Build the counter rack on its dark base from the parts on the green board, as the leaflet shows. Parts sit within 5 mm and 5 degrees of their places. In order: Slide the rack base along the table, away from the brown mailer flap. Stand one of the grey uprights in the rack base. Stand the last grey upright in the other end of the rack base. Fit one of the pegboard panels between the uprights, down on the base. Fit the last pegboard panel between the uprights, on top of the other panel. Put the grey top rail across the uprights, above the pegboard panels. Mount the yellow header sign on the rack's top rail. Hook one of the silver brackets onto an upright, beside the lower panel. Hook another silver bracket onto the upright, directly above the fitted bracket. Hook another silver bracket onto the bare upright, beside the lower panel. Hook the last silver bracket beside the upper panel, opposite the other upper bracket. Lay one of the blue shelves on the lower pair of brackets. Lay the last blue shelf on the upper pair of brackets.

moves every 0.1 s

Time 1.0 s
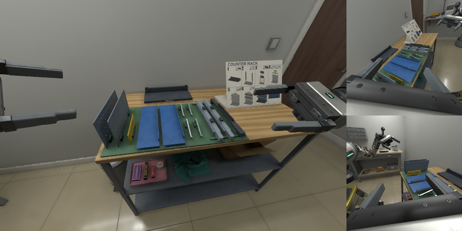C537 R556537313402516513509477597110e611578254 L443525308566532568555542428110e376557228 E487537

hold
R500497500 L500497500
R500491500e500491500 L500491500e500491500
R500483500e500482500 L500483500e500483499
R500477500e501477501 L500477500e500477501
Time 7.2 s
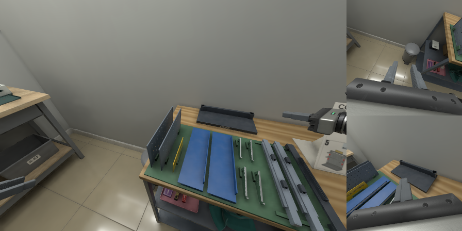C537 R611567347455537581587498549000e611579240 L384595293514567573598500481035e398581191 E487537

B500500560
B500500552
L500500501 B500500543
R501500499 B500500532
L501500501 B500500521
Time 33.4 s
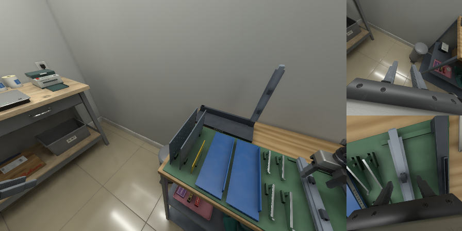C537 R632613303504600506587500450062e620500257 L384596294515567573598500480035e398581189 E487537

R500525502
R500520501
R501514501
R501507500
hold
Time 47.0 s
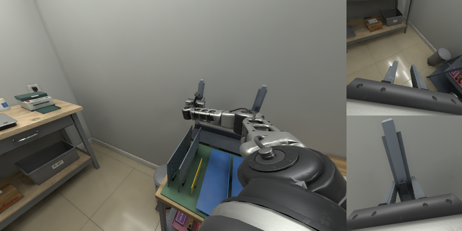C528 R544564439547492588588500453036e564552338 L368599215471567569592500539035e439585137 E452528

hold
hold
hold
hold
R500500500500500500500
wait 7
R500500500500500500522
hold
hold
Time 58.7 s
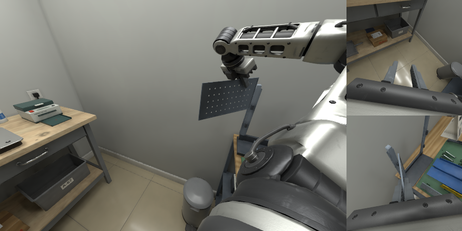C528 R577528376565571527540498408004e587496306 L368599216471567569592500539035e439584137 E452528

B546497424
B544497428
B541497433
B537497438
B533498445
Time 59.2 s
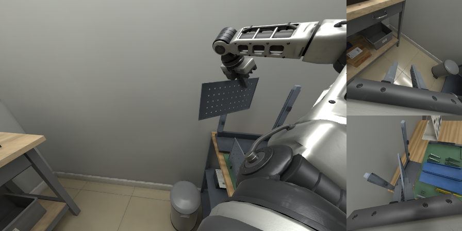C528 R577528376566570527539498408004e588496306 L368599216471567568592500539035e439584137 E452528

R500499500 B529499452
R499499500 L500500498 B525499460
B520499468
B514500477
R499499499 B508500486
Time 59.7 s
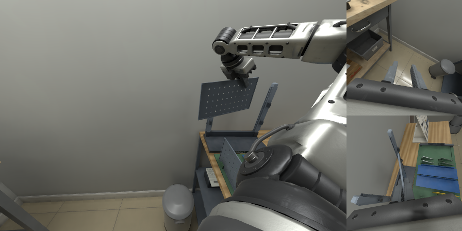C528 R577528376566570527539498408004e587495307 L368599215471567568592500539035e439584136 E452528

R498499499500499501500 L501500498
hold
L500499499
R500499499
hold
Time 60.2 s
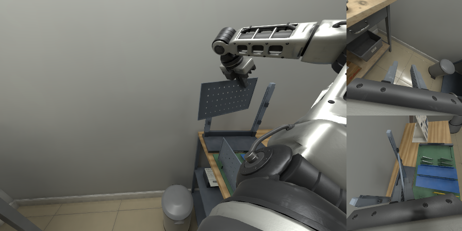C528 R576528377565571527540498408004e587496307 L368599215471567569592500539035e439584137 E452528

hold
hold
B502500496
B507500486
B514500471
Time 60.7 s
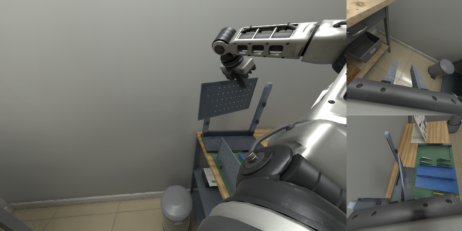C528 R576528377565571527540499408004e587496308 L368599215471567569592500539035e441585136 E452528

R500500500 B520499457
L500501502 B526499446
L500500502 B530498438
R500499500 B533498432
B534498428
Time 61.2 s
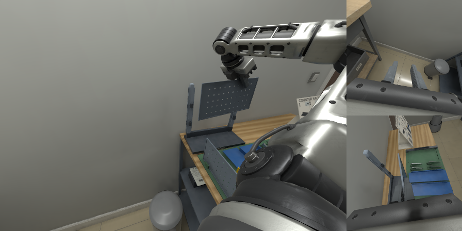C528 R577528376565571527540498408004e587496307 L368599215471567569592500539035e443584134 E452528

B535498427
B533498430
B530498437
B526498445
B521499456
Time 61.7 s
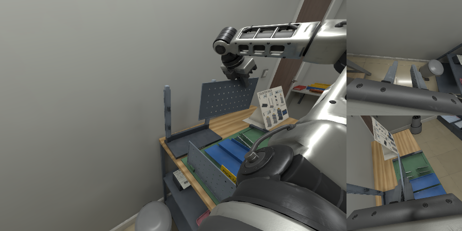C528 R577528376565571527540498408004e588496306 L368599215471567568592500539035e439584137 E452528

B515499468
R499499499 L500500498 B508500482
B503500495
R499499499 L501500498 B500500503
R498499500 B500500505
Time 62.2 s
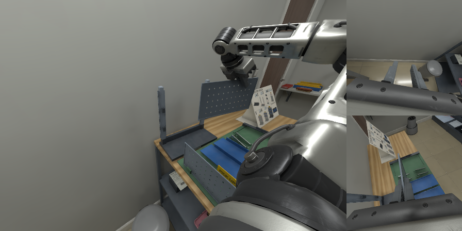C528 R576528376565571527540498408004e587496307 L368599215471567569592500539035e439584137 E452528

B501500506
B501500508
B501500511
R500499499 B502500513
B502500514
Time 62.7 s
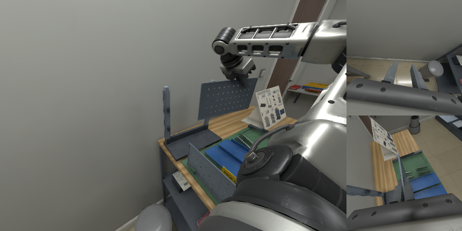C528 R576528377565571527540498408004e587496307 L368599215471567569592500539035e439585137 E452528

B502500514
B502500515
B503500517
B503500517
B502500517
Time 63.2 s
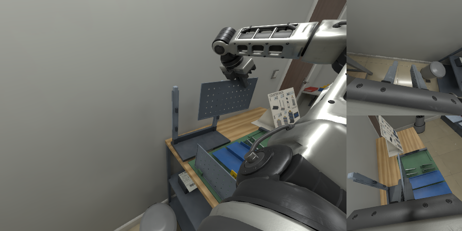C528 R576528377565571527540498408004e587496307 L368599215471567569592500539035e439585137 E452528

B502500516
B502500516
B502500515
B502500514
B502500512
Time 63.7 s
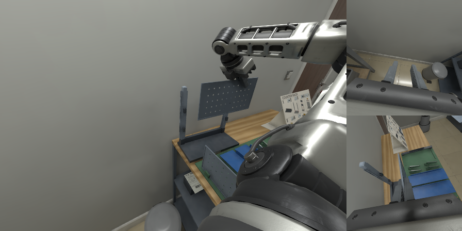C528 R576528377565571527540498408004e588496307 L368599215471567569592500539035e439585137 E452528

B501500510
B501500508
B501500506
B501500504
hold
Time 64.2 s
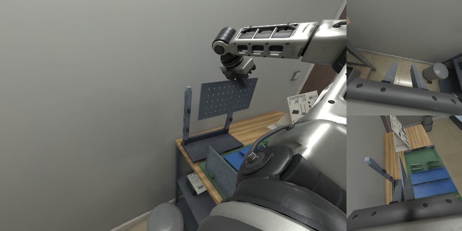C528 R576528377565571527540498408004e587496307 L368599215471567569592500539035e439585137 E452528

B500500501
hold
B500500502
B500500503
B500500504
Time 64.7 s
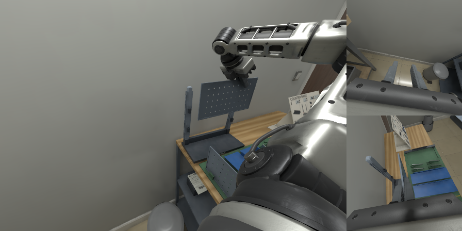C528 R576528377565571527540498408004e587496307 L368599215471567569592500539035e439585137 E452528

B501500504
B501500504
B501500505
B501500506
B501500506
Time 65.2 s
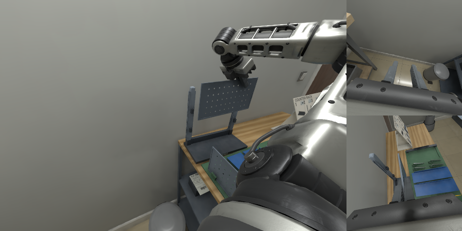C528 R576528377565571527540498408004e587496307 L368599215471567569592500539035e439585137 E452528

B501500507
B501500508
B501500508
B501500508
B501500508
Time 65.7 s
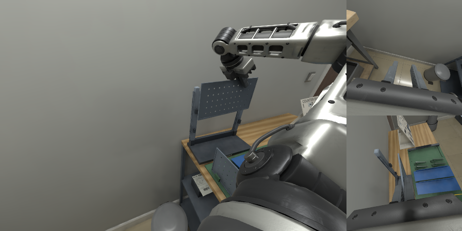C528 R576528377565571527540498408004e587496307 L368599215471567569592500539035e439585137 E452528

B501500508
B501500509
B501500509
B501500509
B501500508
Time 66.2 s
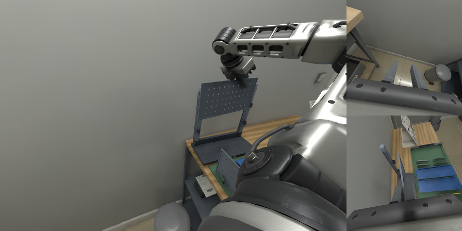C528 R576528377565571527540498408004e587496307 L368599215471567569592500539035e439585137 E452528

B501500508
B501500508
B501500508
B501500508
B501500508
